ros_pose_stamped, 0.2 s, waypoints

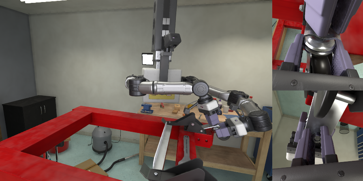R 596 137 1329, 15 40 -90, -98 -7 -20, 14. L 606 162 1285, -32 -85 -43, -93 36 0, 44. Base. Camera 1257 -275 1607, -98 6 -20, 5 100 3
right_pose: {position: {x: 0.5958, y: 0.1375, z: 1.3289}, orientation: {x: -0.728, y: 0.650, z: 0.078, w: 0.204}}
right_gripper: {position: 0.0139}
left_pose: {position: {x: 0.6057, y: 0.1619, z: 1.2848}, orientation: {x: 0.477, y: -0.696, z: 0.305, w: 0.441}}
left_gripper: {position: 0.0436}
base: {forward: 0.0000, left: 0.0000, turn_left: 0.000}

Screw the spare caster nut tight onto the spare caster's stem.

right_pose: {position: {x: 0.5952, y: 0.1361, z: 1.3279}, orientation: {x: -0.552, y: 0.805, z: 0.123, w: 0.180}}
right_gripper: {position: 0.0000}
left_pose: {position: {x: 0.6052, y: 0.1611, z: 1.2847}, orientation: {x: 0.477, y: -0.697, z: 0.304, w: 0.441}}
left_gripper: {position: 0.0337}
base: {forward: 0.0000, left: -0.0002, turn_left: 0.000}
